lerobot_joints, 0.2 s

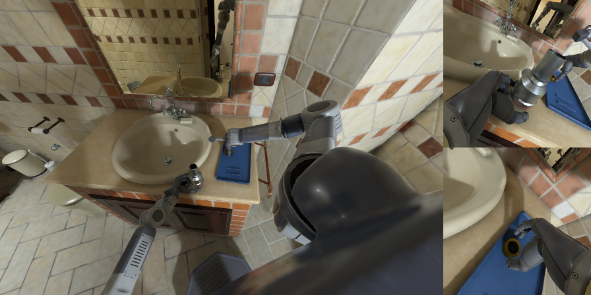R joints 60 83 -123 84 39 -47 91, 533 -396 32, 0 0 -100, 83 -56 0, 60, tips 15 9 124, 24 84 125, 7 84 125, -10 40 66, -21 39 60. L joints 27 18 -72 76 58 -21 26, 457 -138 28, -11 -86 -50, -99 13 0, 43, tips 15 -7 124, 15 -87 126, 6 -44 75, -10 -40 66, -21 -39 59. Torso joints 710. Base. Head -35 48. Camera 98 -46 671, 55 -38 -75, -57 -82 0
{"right_j1.pos": 60.0, "right_j2.pos": 82.8, "right_j3.pos": -123.2, "right_j4.pos": 84.0, "right_j5.pos": 39.1, "right_j6.pos": -47.1, "right_j7.pos": 91.4, "right_grip.pos": 62, "right_thumb_x.pos": 15.0, "right_thumb_y.pos": 9.4, "right_thumb_z.pos": 124.4, "right_index_x.pos": 24.3, "right_index_y.pos": 84.1, "right_index_z.pos": 125.5, "right_middle_x.pos": 6.6, "right_middle_y.pos": 83.8, "right_middle_z.pos": 125.3, "right_ring_x.pos": -9.7, "right_ring_y.pos": 40.3, "right_ring_z.pos": 66.0, "right_little_x.pos": -21.4, "right_little_y.pos": 39.3, "right_little_z.pos": 59.9, "left_j1.pos": 27.4, "left_j2.pos": 17.5, "left_j3.pos": -72.3, "left_j4.pos": 75.9, "left_j5.pos": 57.6, "left_j6.pos": -20.8, "left_j7.pos": 25.9, "left_grip.pos": 45, "left_thumb_x.pos": 15.2, "left_thumb_y.pos": -7.2, "left_thumb_z.pos": 124.4, "left_index_x.pos": 14.7, "left_index_y.pos": -87.4, "left_index_z.pos": 125.7, "left_middle_x.pos": 6.4, "left_middle_y.pos": -44.0, "left_middle_z.pos": 74.8, "left_ring_x.pos": -9.9, "left_ring_y.pos": -40.1, "left_ring_z.pos": 65.8, "left_little_x.pos": -21.1, "left_little_y.pos": -39.4, "left_little_z.pos": 59.1, "t1.pos": 709.7, "forward.pos": 0.0, "left.pos": 0.0, "turn_left.pos": 0.0, "pan.pos": -34.6, "tilt.pos": 48.1}

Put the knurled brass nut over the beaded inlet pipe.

{"right_j1.pos": 59.8, "right_j2.pos": 81.2, "right_j3.pos": -123.5, "right_j4.pos": 82.9, "right_j5.pos": 37.5, "right_j6.pos": -46.8, "right_j7.pos": 92.0, "right_grip.pos": 62, "right_thumb_x.pos": 15.1, "right_thumb_y.pos": 9.5, "right_thumb_z.pos": 124.4, "right_index_x.pos": 24.3, "right_index_y.pos": 84.2, "right_index_z.pos": 125.5, "right_middle_x.pos": 6.5, "right_middle_y.pos": 84.4, "right_middle_z.pos": 125.3, "right_ring_x.pos": -9.7, "right_ring_y.pos": 40.4, "right_ring_z.pos": 65.2, "right_little_x.pos": -21.3, "right_little_y.pos": 39.5, "right_little_z.pos": 59.4, "left_j1.pos": 27.4, "left_j2.pos": 17.5, "left_j3.pos": -72.3, "left_j4.pos": 76.0, "left_j5.pos": 57.6, "left_j6.pos": -20.8, "left_j7.pos": 25.9, "left_grip.pos": 40, "left_thumb_x.pos": 15.2, "left_thumb_y.pos": -11.1, "left_thumb_z.pos": 124.4, "left_index_x.pos": 14.7, "left_index_y.pos": -84.4, "left_index_z.pos": 125.7, "left_middle_x.pos": 6.5, "left_middle_y.pos": -43.9, "left_middle_z.pos": 74.8, "left_ring_x.pos": -9.9, "left_ring_y.pos": -40.2, "left_ring_z.pos": 65.4, "left_little_x.pos": -21.6, "left_little_y.pos": -39.4, "left_little_z.pos": 58.3, "t1.pos": 709.7, "forward.pos": 0.0, "left.pos": 0.0, "turn_left.pos": 0.0, "pan.pos": -34.6, "tilt.pos": 48.1}
